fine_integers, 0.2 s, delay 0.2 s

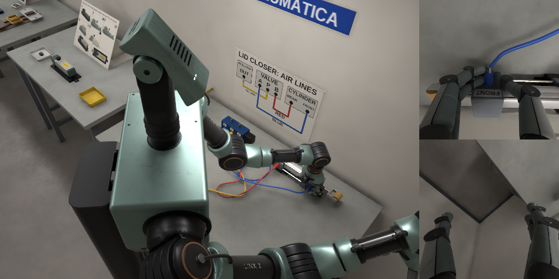R 620 -146 301, 0 0 -100, 0 100 0, 126, tips 0 -75 146, 12 74 147, -12 74 147. L 565 285 58, 8 7 -99, -64 77 0, 14, tips 0 16 144, 12 -15 146, -12 -16 146. Base. Camera 118 -457 1173, 4 68 -73, 100 -7 -1
62023,-14568,30144,-9,-31397,0,12610,0,-7491,14558,1151,7365,14673,-1152,7365,14673,56451,28520,5763,-10405,28571,524,1394,0,1565,14424,1151,-1456,14605,-1152,-1622,14638,0,0,0

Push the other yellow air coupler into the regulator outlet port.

62130,-14520,30115,-12,-31396,5,12610,0,-7487,14560,1152,7360,14675,-1151,7360,14675,55369,27763,7400,-10855,27627,33,2684,0,2167,14544,1151,-2075,14641,-1152,-2225,14642,7,7,0
